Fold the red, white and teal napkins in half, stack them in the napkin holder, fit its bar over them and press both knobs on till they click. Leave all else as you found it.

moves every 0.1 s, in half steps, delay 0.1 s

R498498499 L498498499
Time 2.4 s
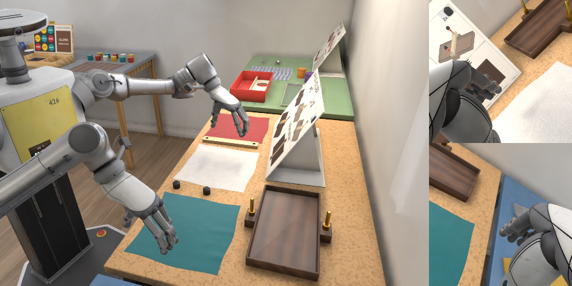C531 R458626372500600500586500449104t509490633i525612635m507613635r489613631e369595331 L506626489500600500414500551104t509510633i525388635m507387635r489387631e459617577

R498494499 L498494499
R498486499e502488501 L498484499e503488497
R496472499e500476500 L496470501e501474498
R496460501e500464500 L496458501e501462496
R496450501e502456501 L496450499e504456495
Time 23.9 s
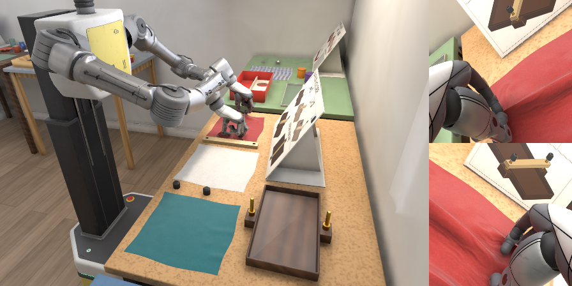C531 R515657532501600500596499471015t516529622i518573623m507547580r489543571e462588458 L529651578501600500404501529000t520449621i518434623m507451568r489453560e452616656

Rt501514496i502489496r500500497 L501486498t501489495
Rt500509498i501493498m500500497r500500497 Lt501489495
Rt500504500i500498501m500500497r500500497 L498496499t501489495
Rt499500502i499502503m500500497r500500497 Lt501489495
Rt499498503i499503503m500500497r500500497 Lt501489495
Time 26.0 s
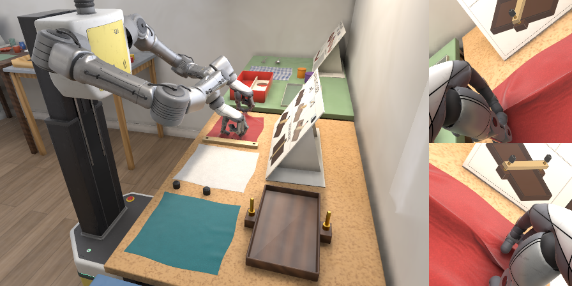C531 R515656532501600500596499471021t515525622i517577624m507547580r489543571e462588458 L529649577501600500404501529000t520449621i518434623m507451568r489453560e453616656

R500508500500502500500 Lt501489495
R500508500 Lt501489495
R498506501 Lt501489495
R498506501 Lt501489495
Lt501489495
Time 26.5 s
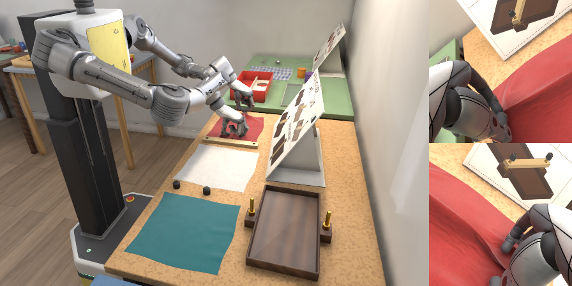C531 R515657532501600500595499470022t515524622i517577623m507547580r489543571e462588459 L529649577501600500404501529000t520449621i518434623m507451568r489453560e453615656

R500508500 Lt501489495
Rt500500501 Lt501489495
R498506501 Lt501489495
Lt501489495
Rt500503501i500497501 Lt501489495
Rt501505501i501496501 Lt501489495
Lt501489495
Rt500502500i500495500 Lt501489495
Rt500504499i500496499 Lt501489495
Rt501509498i502491497m500500498r500500497 Lt501489495
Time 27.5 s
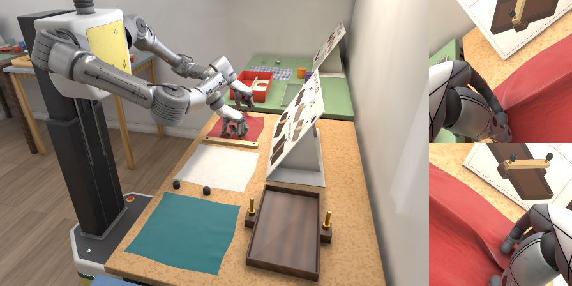C531 R516657532501600500595499470020t516525622i517575624m507547580r489543571e462588459 L529649577501600500404501529000t520449621i518434623m507451568r489453560e453616656

Rt501514496i502487495m500500496 Lt501489495
Rt501514497i502487496r500500497 Lt501489495
R499502498t500512498i501491498m500500497r500500497 Lt501489495
Rt500507500m500500497r500500497 Lt501489495
Rt500507500i501494500m500500497r500500497 Lt501489495
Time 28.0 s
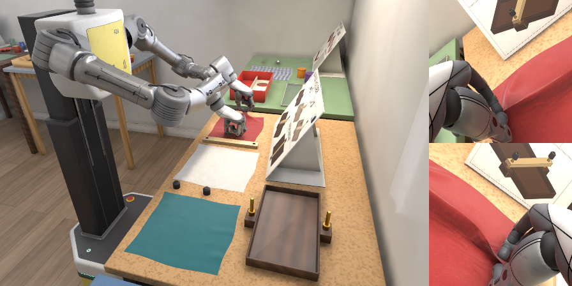C531 R516658533501600500595499470000t518540619i520560619m507547575r489543567e462589459 L529649578501600500404501529000t520449621i518434623m507451568r489453560e453616656

Rt500507499i501494499m500500497r500501497 Lt501489495
Rt500507499i501494499m500500497r500501497 Lt501489495
Rt500508498i501493498m500500497r500501497 Lt501489495
Rt500508498m500500497r500501497 Lt501489495
Rt500509497i501492497m500501497 Lt501489495
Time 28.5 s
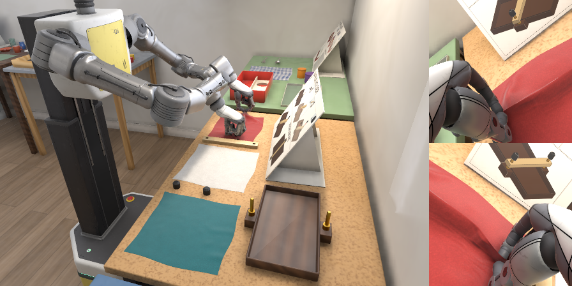C531 R516657533501600500595499470000t518542620i520558621m507547570r489545562e462589459 L529649578501600500404501529000t520449621i518434623m507451568r489453560e453616656

Rt500510497r500501499 Lt501489495
R499498498t500510497r500502499 Lt501489495
R499494498t501510497 L498496499t501489495
R499490498t501510496i502491496 L498494499t501489495
R496486499t501511496 Lt501489495
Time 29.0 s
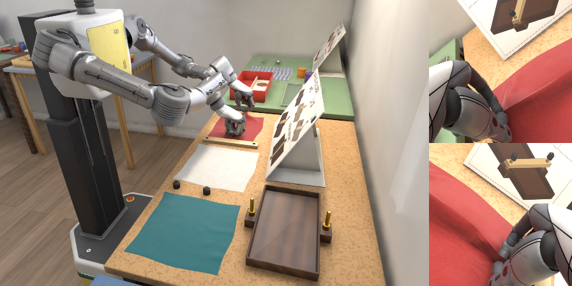C531 R516657533501600500595499470000t518542621i520558621m507548568r489547560e462588459 L529649578501600500404501529000t520449621i518434623m507451568r489453560e453615656

R496480499t501511496 L496492499t501489495
R498476499t501511496i501490496 L496490499t501489495
R498472499t501511496 L499490498t501489495
R498470499t501511496i501489495 L499492498t501489495
R498472499t501512495 L498492499t501489495
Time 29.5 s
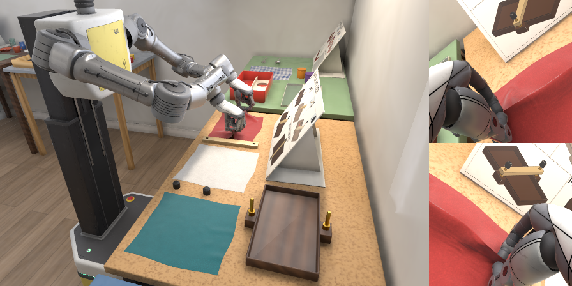C531 R516651533501600500595499470000t518542622i520558622m507548568r489547560e463585458 L529647577501600500404501529000t520449621i518434623m507451568r489453560e454615656

R498474499t501512495e502494499 L498490499t501489495
R498480499t501512495 Lt501489495
Rt501512495 Lt501489495
R498496499t501512495 Lt501489495
Rt501512495 Lt501489495
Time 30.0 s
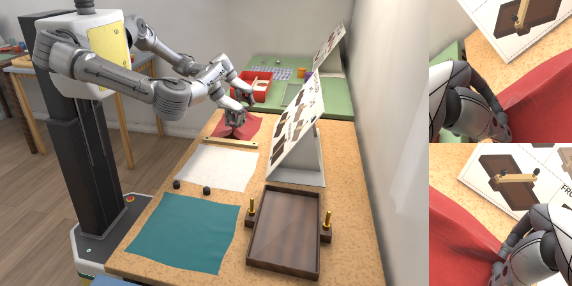C531 R516647533501600500595499470000t518542622i520558622m507548568r489547560e464583457 L529646577501600500404501529000t520449621i518434623m507451568r489453560e455615656

Rt501512495 Lt501489495
R497482497t501512495 L496482499t501489495
R497456497t501512495 L496456499t501489495
R499428498t501512495 L499428498t501489495
R500406494499498502500t501512495e511450491 L500404494t501489495
R501400475t501512495e505450476 L501400475502502501500t501489495
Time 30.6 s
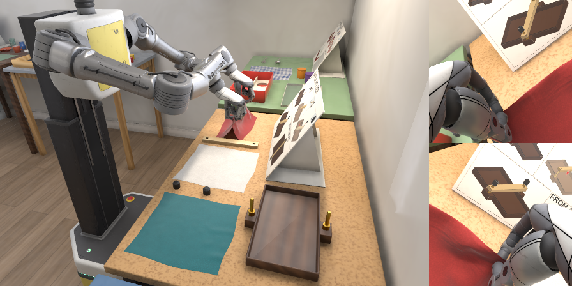C531 R516636532501600500595499470000t518542622i520558622m507548568r489547560e465578456 L529635577501600499404501529000t520449621i518434623m507451568r489453560e458611657

R503408449500500500500t501512495e495450453 L505408449t501489495
R506430423499500498500t501512495e485458437 L507428421501502498500t501489495
R509450405499500496500t501512495e474468426 L510448403499500496500t501489495
R510464397499500496500t501512495e465478421 L512464395497500495500t501489495
R510472395499502498500t501512495e459482419 L511472393t501489495
